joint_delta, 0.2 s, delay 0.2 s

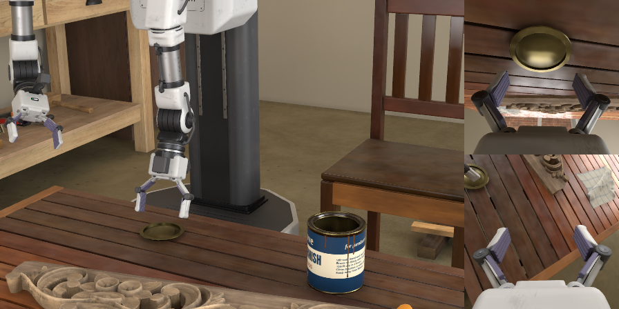R joints 106 -8 103 137 -53 -20, 602 -72 190, 53 60 -60, 85 -42 33, 96. L joints 95 -6 99 10 29 3, 545 223 46, 41 5 -91, -12 99 0, 96. Torso joints 499. Camera 1844 1156 708, -82 -47 -31, -49 87 -2

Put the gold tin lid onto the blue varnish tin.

L456510400521446465500
